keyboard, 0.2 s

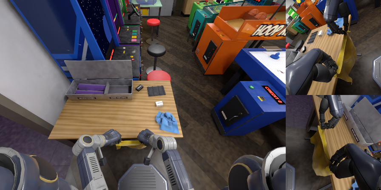R 5 716 184, 0 100 0, -77 0 64, 0, tips 15 44 122, 21 57 125, 4 57 125, -13 52 121, -28 54 109. L -163 717 184, 0 100 0, -76 0 -65, 0, tips 15 -50 120, 22 -55 125, 4 -53 124, -12 -51 122, -28 -53 109. Base. Head 0 52. Camera 829, 0 79 61, 100 0 0

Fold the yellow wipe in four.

R> a1 f4 L> f3 w1
